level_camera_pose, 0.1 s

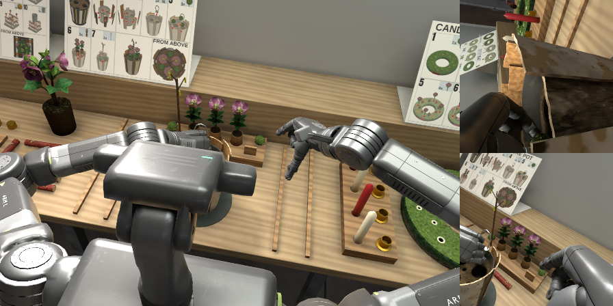R 161 620 591, -37 92 12, -11 -17 98, 71, tips 15 -12 123, 15 105 124, 6 43 76, -10 40 66, -22 40 59. L -39 779 731, 9 73 68, -100 4 9, 17, tips 15 -24 124, 15 -67 126, 7 -45 63, -10 -43 56, -22 -42 51. Base. Camera 1796, 4 73 68, 100 -6 0
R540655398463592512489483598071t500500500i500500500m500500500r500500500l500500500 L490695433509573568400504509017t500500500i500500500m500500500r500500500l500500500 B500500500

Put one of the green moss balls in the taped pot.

R540656399462592512491484598064t500508501i500492501m500500498 L490695433509573568400504509002t500498499i500503500l501500500
